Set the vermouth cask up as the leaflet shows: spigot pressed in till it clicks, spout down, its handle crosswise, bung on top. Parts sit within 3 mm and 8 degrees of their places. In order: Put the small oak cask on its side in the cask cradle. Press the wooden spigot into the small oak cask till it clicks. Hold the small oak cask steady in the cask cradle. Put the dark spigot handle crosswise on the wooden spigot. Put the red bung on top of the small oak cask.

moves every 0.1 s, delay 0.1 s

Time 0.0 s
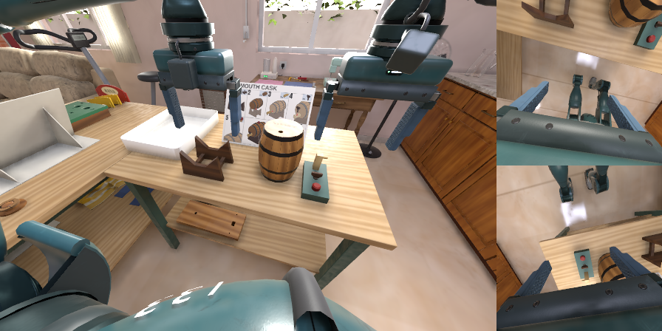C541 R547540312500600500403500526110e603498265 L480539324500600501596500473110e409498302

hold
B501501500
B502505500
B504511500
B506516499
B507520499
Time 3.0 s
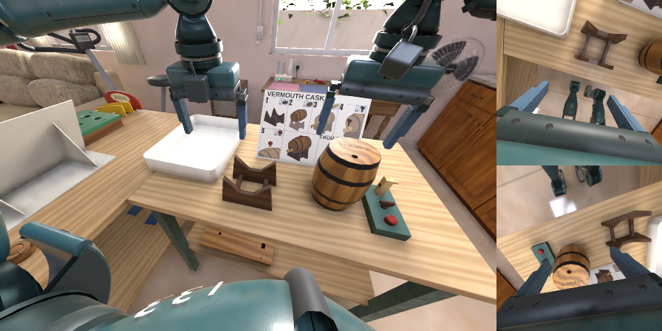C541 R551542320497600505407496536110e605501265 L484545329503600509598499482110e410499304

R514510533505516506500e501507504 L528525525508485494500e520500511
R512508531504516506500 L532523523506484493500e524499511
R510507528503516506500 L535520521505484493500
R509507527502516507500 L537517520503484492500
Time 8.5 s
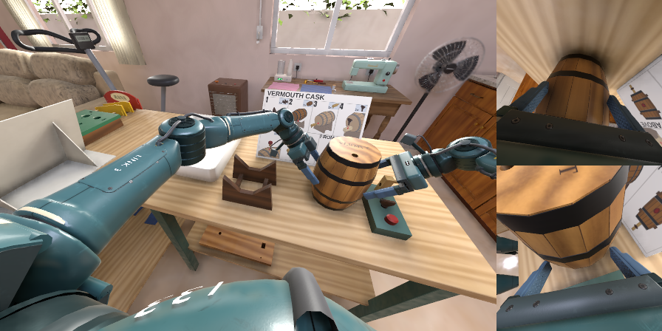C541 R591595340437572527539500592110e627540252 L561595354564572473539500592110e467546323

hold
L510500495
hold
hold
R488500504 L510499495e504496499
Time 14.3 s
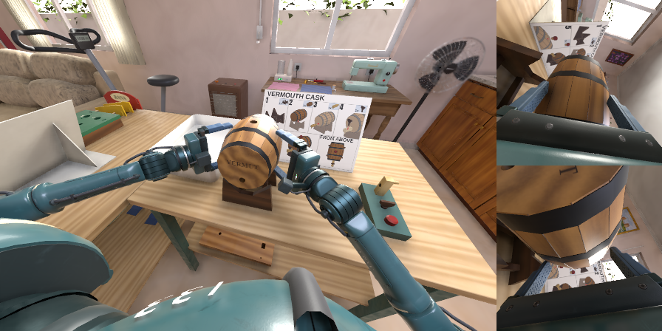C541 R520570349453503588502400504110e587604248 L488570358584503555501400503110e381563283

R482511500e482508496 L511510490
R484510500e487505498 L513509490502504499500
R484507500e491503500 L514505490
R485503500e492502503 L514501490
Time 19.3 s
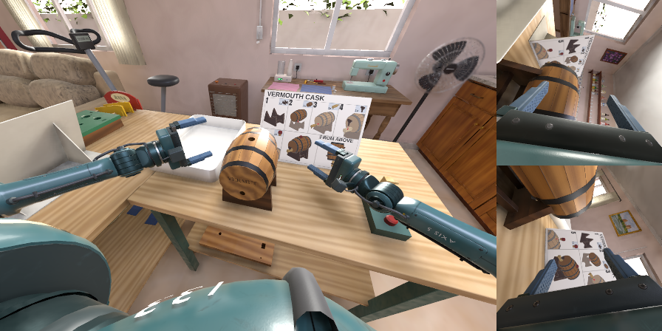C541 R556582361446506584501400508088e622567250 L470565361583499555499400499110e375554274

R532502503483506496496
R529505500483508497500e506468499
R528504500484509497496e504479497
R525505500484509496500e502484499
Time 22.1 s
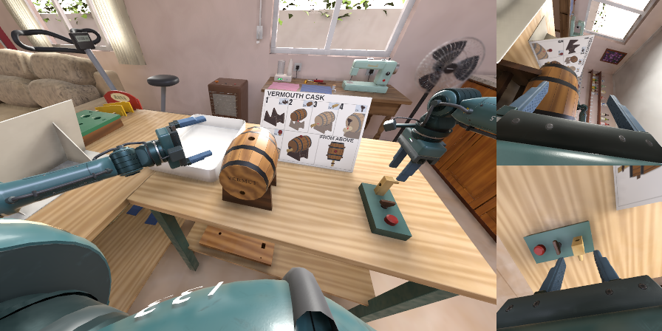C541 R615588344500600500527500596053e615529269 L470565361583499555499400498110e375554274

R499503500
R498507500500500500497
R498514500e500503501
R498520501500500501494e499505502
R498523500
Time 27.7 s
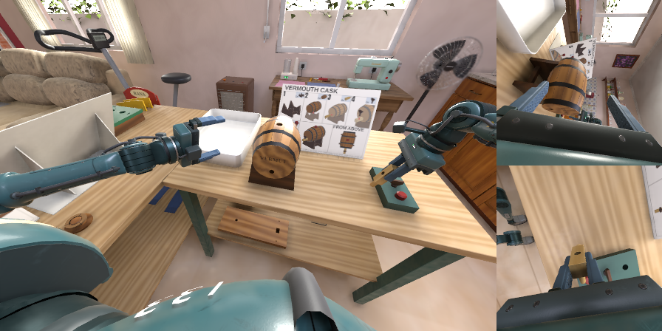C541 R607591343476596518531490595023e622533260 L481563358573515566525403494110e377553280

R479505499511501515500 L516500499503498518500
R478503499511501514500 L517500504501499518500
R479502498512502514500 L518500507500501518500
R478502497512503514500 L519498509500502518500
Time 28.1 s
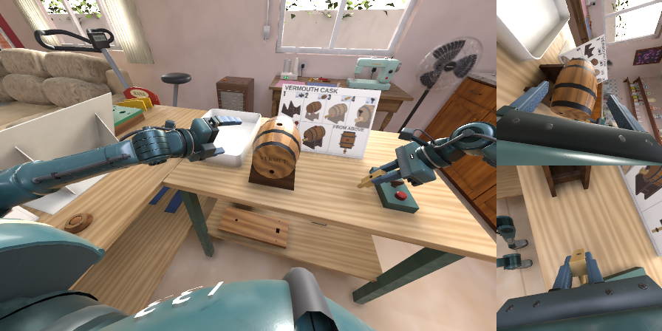C541 R598593343457584534535482592023e627539251 L489563359565531569550414492110e383555290

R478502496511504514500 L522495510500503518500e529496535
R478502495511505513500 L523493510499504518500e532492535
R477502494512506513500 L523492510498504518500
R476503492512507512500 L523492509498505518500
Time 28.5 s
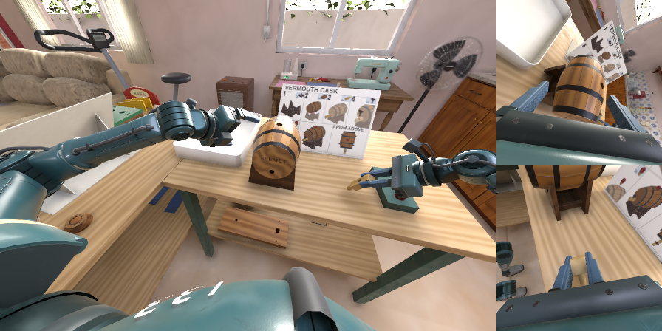C541 R588594341444566550546474585023e631545241 L498561363557549566572431489110e395554304

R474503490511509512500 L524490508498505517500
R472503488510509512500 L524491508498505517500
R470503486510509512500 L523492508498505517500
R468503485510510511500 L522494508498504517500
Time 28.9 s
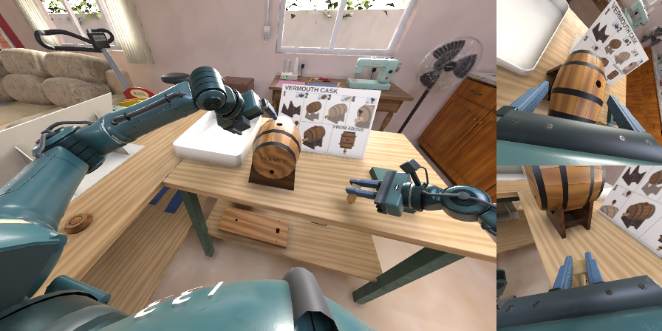C541 R576595336442546567562471573023e633550232 L509557367547565560586452485110e412548317

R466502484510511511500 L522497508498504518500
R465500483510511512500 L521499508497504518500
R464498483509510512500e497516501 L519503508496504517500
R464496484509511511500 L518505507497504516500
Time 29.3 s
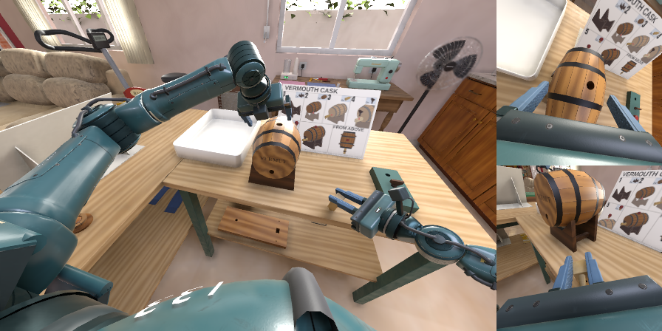C541 R561596329448525582578474557023e633554228 L519556370530578554595477480110e430540324

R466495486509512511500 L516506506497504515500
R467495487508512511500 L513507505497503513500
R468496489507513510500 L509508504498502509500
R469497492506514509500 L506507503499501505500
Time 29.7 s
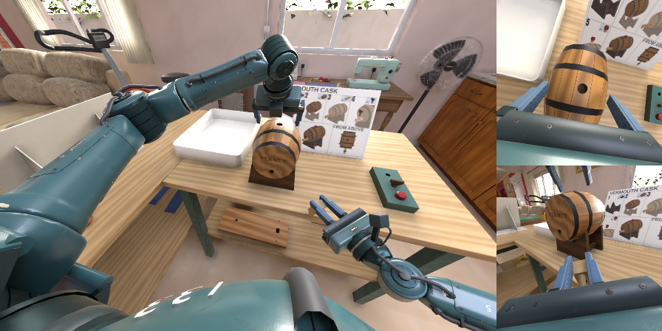C541 R546594322461507592590482539023e629564233 L525559373515586549597496476110e446535326

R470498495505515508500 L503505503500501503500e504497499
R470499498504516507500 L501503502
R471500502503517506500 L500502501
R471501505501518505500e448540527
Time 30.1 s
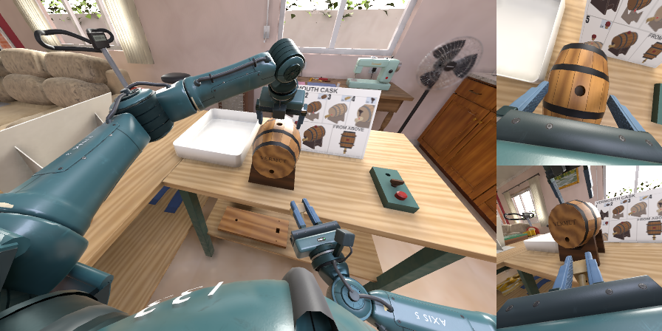C541 R533593321483497599598492516023e616582244 L526561374512587548597500475110e450533326

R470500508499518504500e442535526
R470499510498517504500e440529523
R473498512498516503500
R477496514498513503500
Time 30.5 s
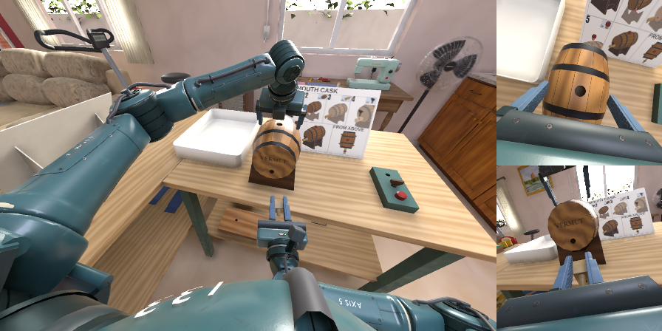C541 R520593325511498599599498489023e591598255 L526562374513587548597500475110e450534326

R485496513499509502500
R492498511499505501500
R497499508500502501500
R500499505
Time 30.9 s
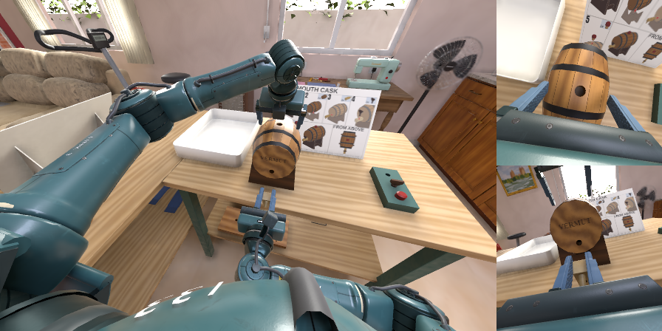C541 R514592330523501597597500477023e575602260 L526562374513587548597500475110e450534326

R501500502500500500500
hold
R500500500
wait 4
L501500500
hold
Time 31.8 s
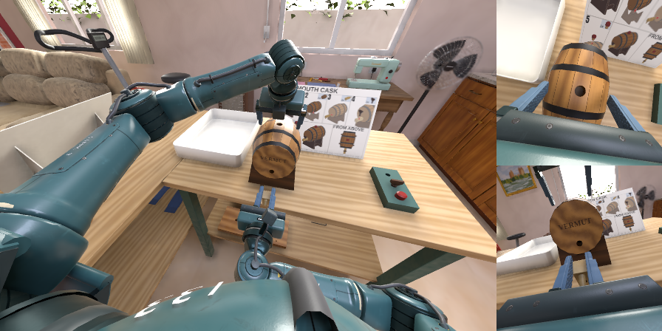C541 R514592331523501597597501477023e574602261 L526562374513587548597500475110e450534326

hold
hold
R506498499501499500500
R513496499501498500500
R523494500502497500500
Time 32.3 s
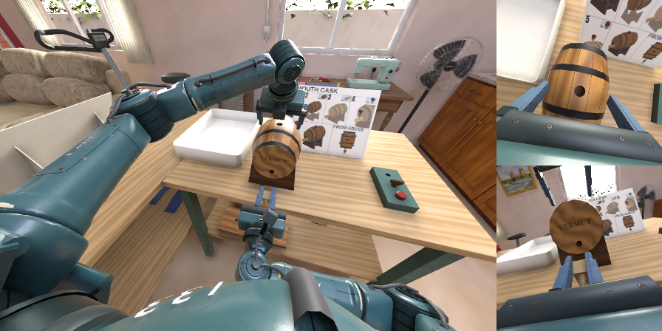C541 R515591331523500597597501477023e576602260 L527562374513587548597500475110e450534326

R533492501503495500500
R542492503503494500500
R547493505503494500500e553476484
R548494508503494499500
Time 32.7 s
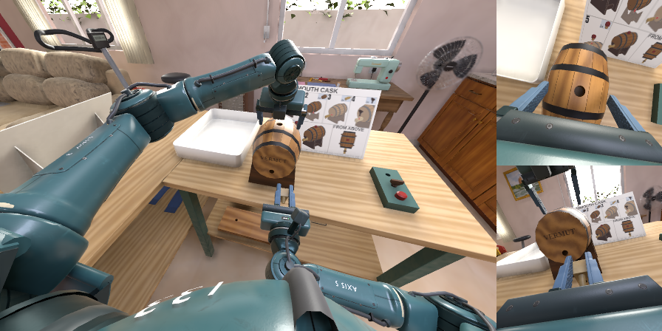C541 R529588331516497599599502484023e592597256 L527562374513587548597500475110e450534326

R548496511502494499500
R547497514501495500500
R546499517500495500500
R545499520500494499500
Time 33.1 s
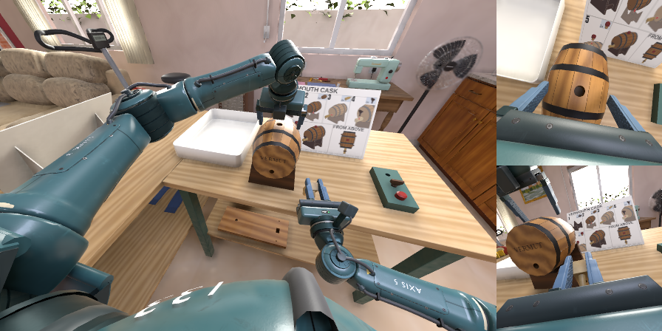C541 R550586336507494600600501493023e613584247 L527562374513587548597500475110e450534326

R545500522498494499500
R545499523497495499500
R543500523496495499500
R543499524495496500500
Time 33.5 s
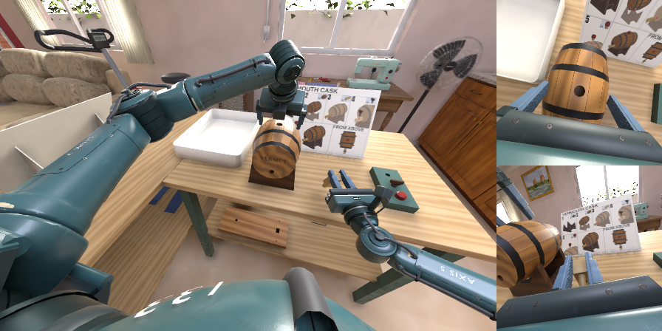C541 R570586345498496600600500502023e624573239 L527562374513587548597500475110e450534326

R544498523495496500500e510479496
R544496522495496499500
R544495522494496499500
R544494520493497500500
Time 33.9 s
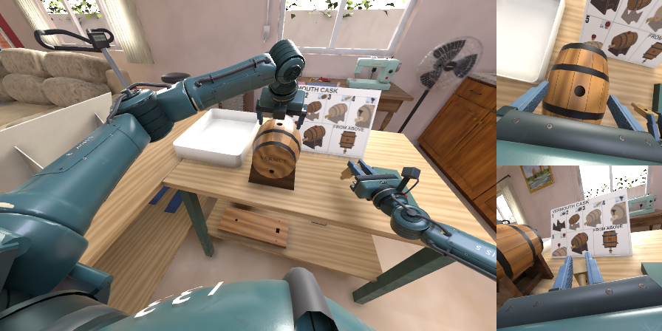C541 R589585356491503600600499509023e628564237 L527562374513587548597500475110e450534326

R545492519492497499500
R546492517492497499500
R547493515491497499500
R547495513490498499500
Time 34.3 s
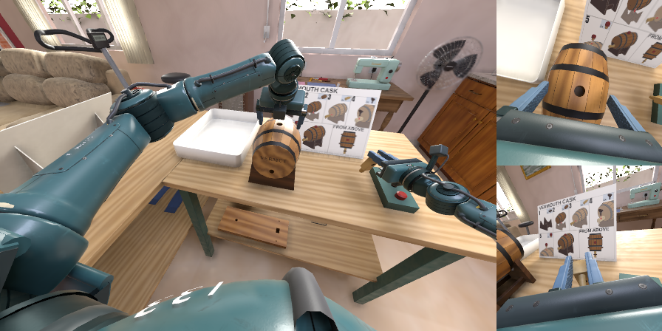C541 R609582365486514598599500514023e629558238 L527561374513587548597500475110e450534326

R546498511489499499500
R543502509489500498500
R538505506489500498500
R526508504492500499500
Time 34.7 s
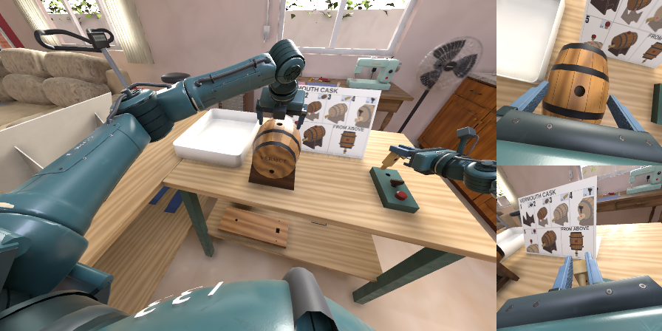C541 R629581370484530594599500517023e629552244 L527561374513587548597500475110e450534326

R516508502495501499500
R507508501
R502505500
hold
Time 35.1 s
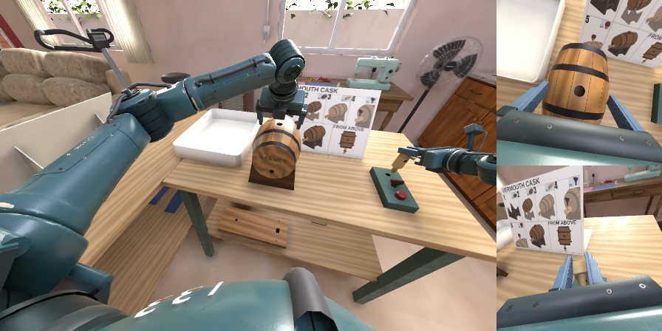C541 R637584371485538591599501516023e627551249 L527561374513587548597500475110e450534326

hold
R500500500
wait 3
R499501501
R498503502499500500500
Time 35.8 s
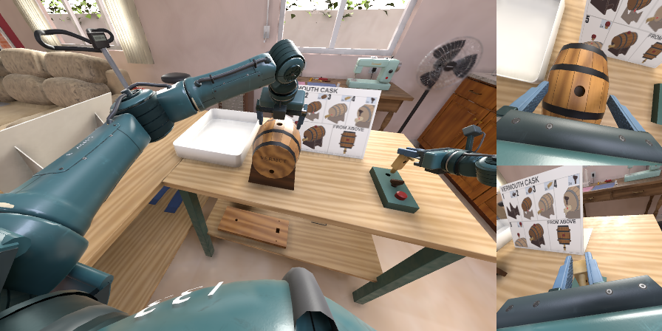C541 R637585371485538591599501516023e627551249 L527562374513587548597500475110e450534326

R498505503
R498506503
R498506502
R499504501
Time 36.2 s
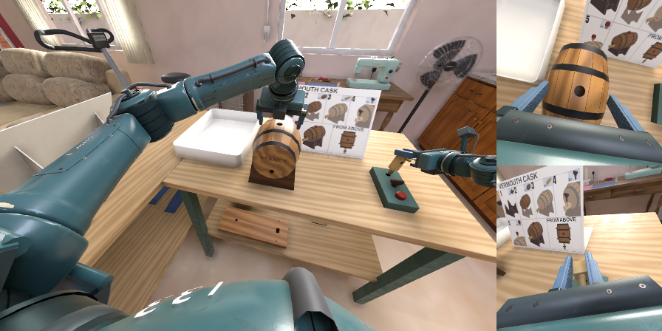C541 R636587372485539591599501516023e626552250 L527562374513587548597500475110e450534326

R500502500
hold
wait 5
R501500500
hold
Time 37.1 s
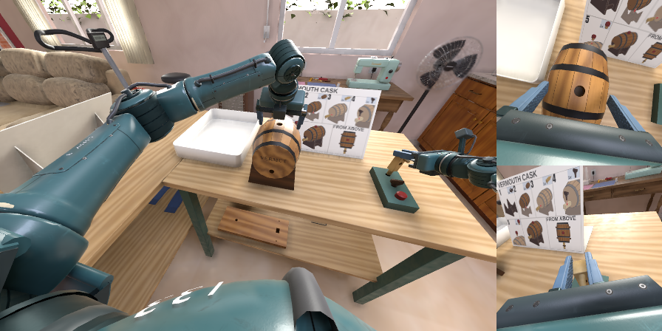C541 R636588372485539591599501516023e626553251 L527561374513587548597500475110e450534326

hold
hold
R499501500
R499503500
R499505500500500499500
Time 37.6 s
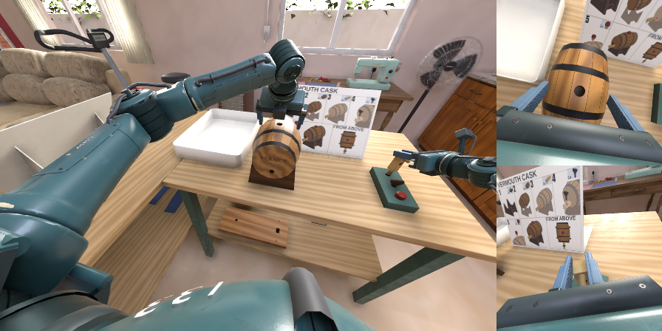C541 R636588372485539591599501516023e626553251 L527561374513587548597500475110e450534326

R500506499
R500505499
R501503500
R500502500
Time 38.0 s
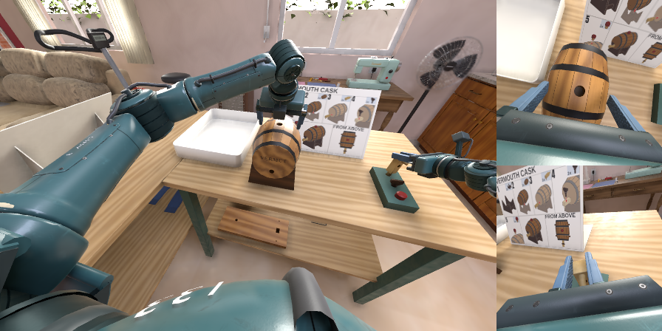C541 R636591372485539591599500516023e626554251 L527561374513587548597500475110e450534326

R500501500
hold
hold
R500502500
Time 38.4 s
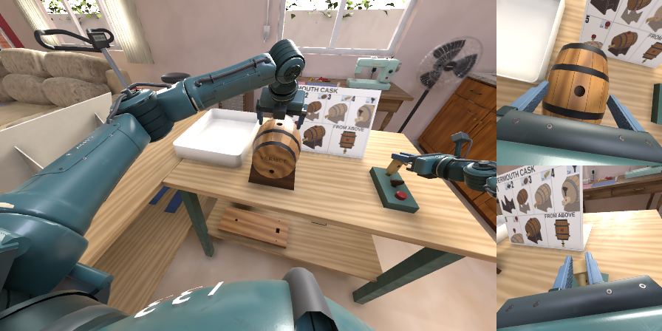C541 R636591372485539591599500516023e626554251 L527561374513587548597500475110e450534326

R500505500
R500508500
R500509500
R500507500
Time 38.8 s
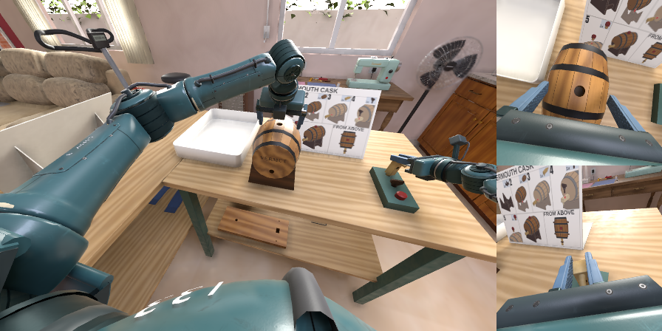C541 R637594372485539591599500516023e625556251 L527561374513587548597500475110e450534326

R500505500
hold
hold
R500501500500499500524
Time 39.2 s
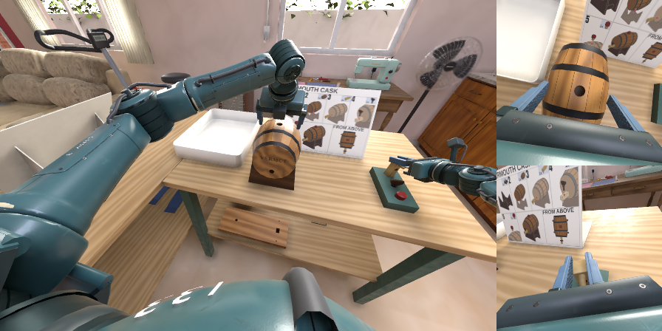C541 R637595372485539591599500516023e625557252 L527561374513587548597500475110e450534326

hold
R499500500500500500500
R499500500
hold
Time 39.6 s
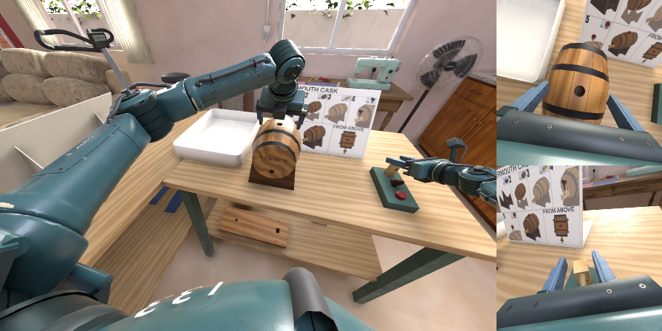C541 R636595372485539591599500517047e625558252 L527562374513587548597500475110e450534326

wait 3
R501499497 L500497500
R501496493 L500494500
R502492488 L500491500
R503487485 L500490500
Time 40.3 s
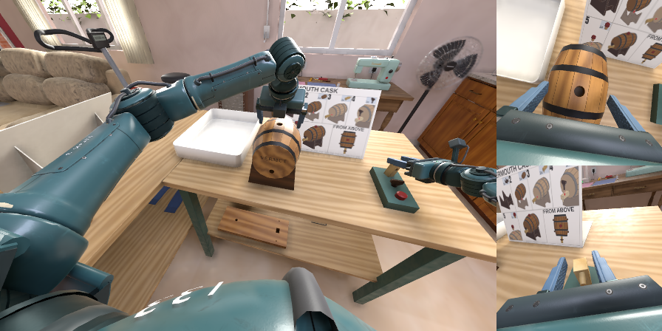C541 R637595371485539591599500517047e626557250 L527560374513587548597500475110e450533326

R503483486 L500490499
R502481488 L500490499
R501483493 L500491500
R500488498 L500493501
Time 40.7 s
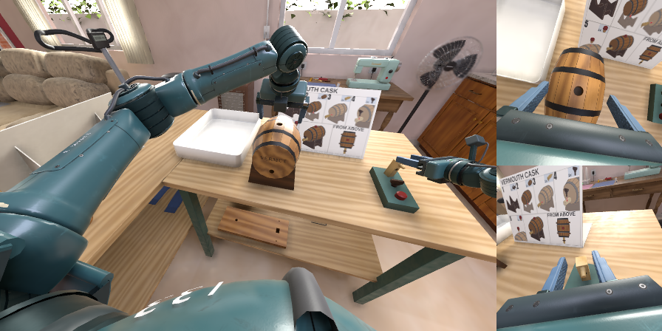C541 R638588365485539591599500517047e630552243 L527556374513587548597500475110e451531325

R500494500
R500498500 L500499500
hold
hold
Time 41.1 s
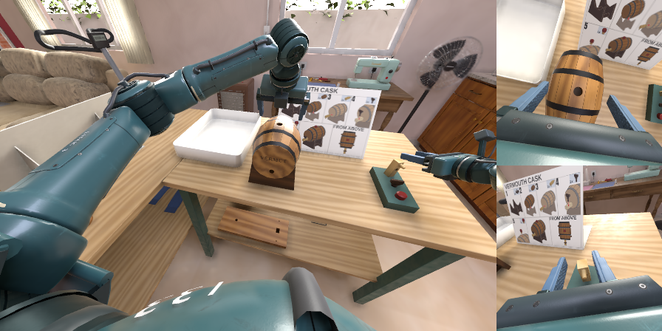C541 R638584364485539591599500517047e630550242 L527554374513587548597500475110e451530325

B501499500
B508495500
B520488500
B532480500
B541474499
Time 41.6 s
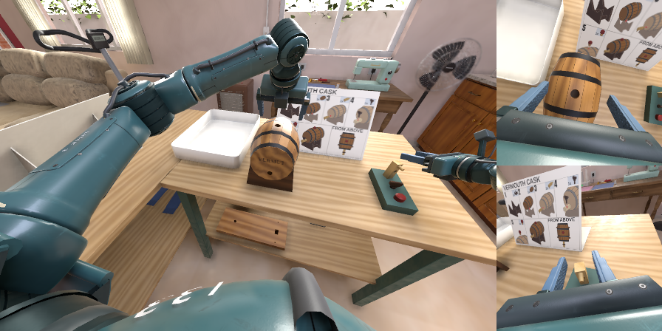C540 R638584364485539591599499517047e631550242 L527553374513586549597500475110e452530326

B544471499
B542473499
B534478500
B523485500
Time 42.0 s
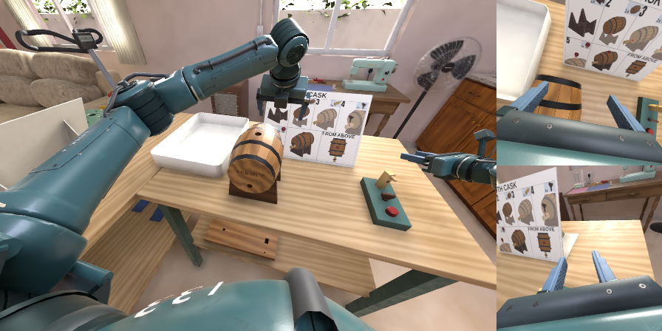C541 R638585364485539591599500517047e630550241 L527554374513587548597500475110e451530325

B510493500
hold
hold
hold
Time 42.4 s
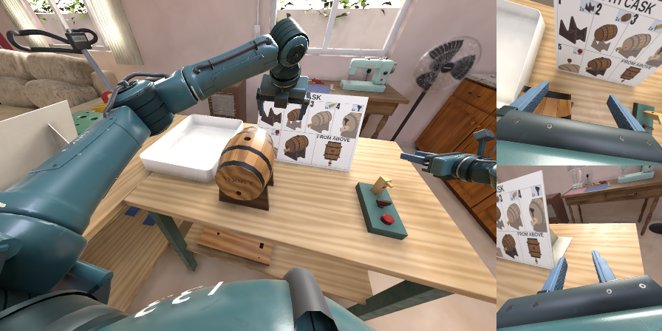C541 R638585364484539591599500517047e630550242 L527554374512587548597500475110e451530325

hold
hold
hold
R498501501498500500500
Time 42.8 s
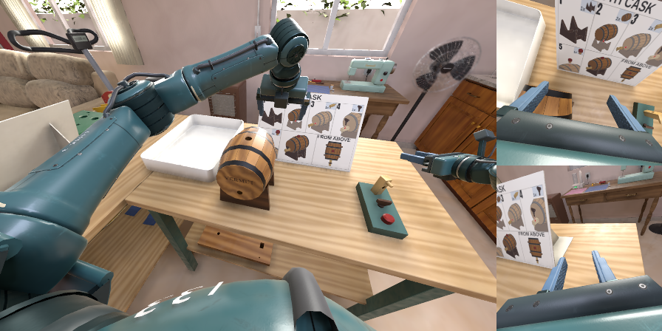C541 R638585364485539591599500517047e630550242 L527554374513587548597500475110e451530325

R495503503495500500500
R491505505491499500500
R488506505487499499503
R486505503483498498500
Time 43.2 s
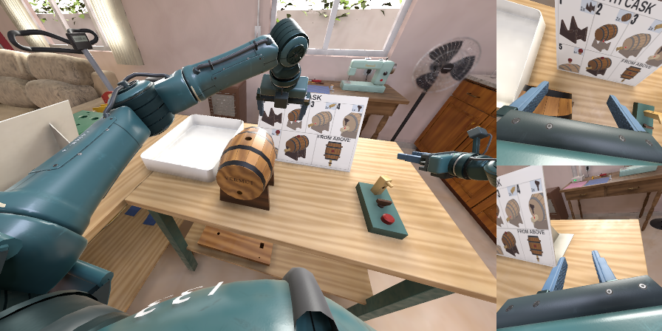C541 R636586365484546588598501517047e630547245 L527554374513587548597500475110e451530325

R486504500482498498500
R486502497481499498500
R485501495481500498500
R486498493481500497500
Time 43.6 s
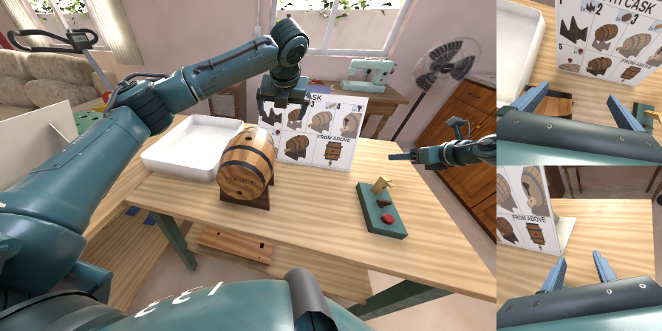C541 R629588365484568572598503519050e626537253 L527554374513587548597500475110e451530325

R486496491481499497500
R486494489482500496500
R487494486482501496503
R487494484482500496500
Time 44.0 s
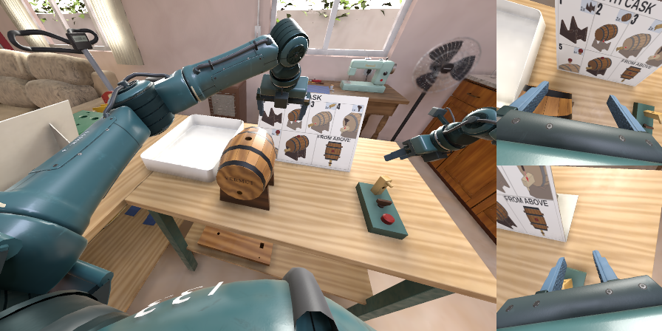C541 R623586361488586550598503518050e622529260 L527554374513587548597500475110e451530325

R487496482481500496500
R488498480481500496500
R489500479482500496500
R490503480483500496500
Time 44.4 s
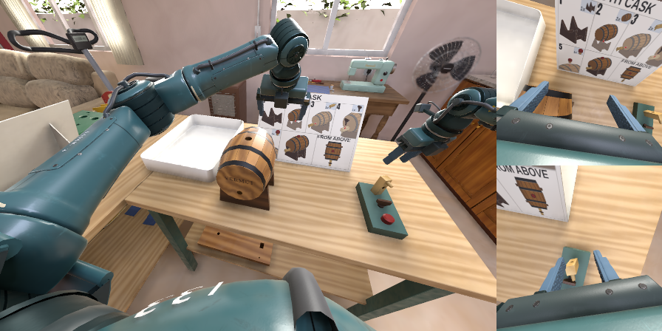C541 R618584353494597524598502517053e616523265 L527554374513587548597500475110e451530325

R492505482486500496500
R495507487490500497500
R497508492493500498500
R498507497
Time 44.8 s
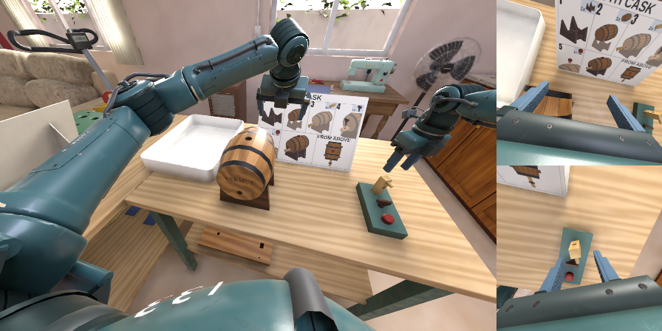C541 R614586345500600503599500517053e613522269 L527554374513587548597500475110e451530325

R499504499e498498503
R500502500
hold
hold
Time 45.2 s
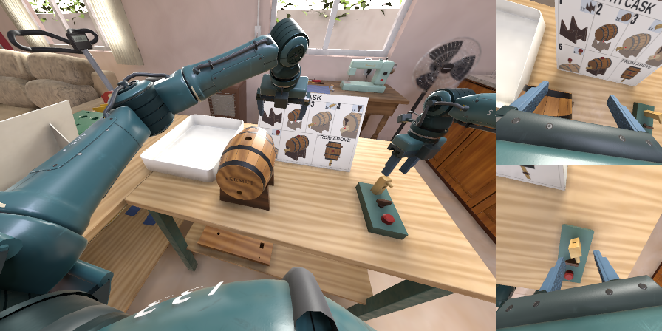C541 R614588345501600500599499517053e612521270 L527554374513587548597500475110e451530325

hold
hold
R500501499
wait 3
R498502500500500501500
